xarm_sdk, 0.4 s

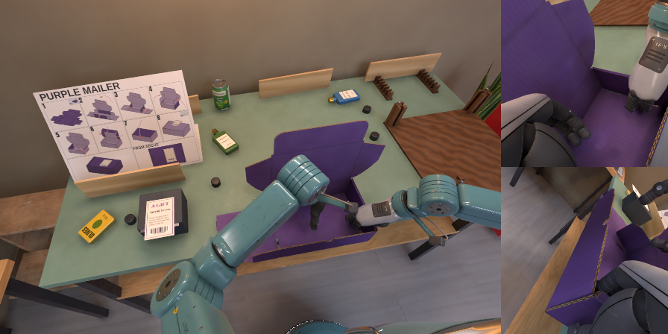R 385 -112 822, 13 -14 -98, 25 96 -10, 7, tips 16 39 123, 21 59 125, 4 64 123. L 398 40 923, -31 -4 -95, -86 45 26, 55, tips 15 -13 125, 21 -82 126, 4 -83 125. Base. Camera 143 228 1517, 59 -8 -81, -18 -98 -4
right.set_servo_cartesian([384.7, -112.1, 821.8, -174.1, 9.4, 166.6])
right.set_gripper_position(66)
right.move_thumb(15.7, 39.0, 123.5)
right.move_index(20.6, 59.0, 124.6)
right.move_middle(3.8, 64.1, 123.4)
left.set_servo_cartesian([398.5, 39.7, 922.9, 164.7, -9.9, -114.8])
left.set_gripper_position(485)
left.move_thumb(15.1, -12.9, 124.6)
left.move_index(20.9, -81.8, 125.7)
left.move_middle(4.1, -83.5, 125.2)
base.move(0.0, 0.0, 0.0)

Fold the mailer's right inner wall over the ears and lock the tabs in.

right.set_servo_cartesian([384.8, -112.2, 821.8, -174.1, 9.4, 166.6])
right.set_gripper_position(0)
right.move_thumb(16.5, 45.1, 121.5)
right.move_index(20.6, 53.3, 122.7)
right.move_middle(3.7, 63.8, 123.3)
left.set_servo_cartesian([409.3, 25.4, 930.3, 172.0, -6.3, -130.9])
left.set_gripper_position(438)
left.move_thumb(15.1, -16.1, 124.1)
left.move_index(20.9, -78.1, 125.1)
left.move_middle(4.0, -79.6, 124.7)
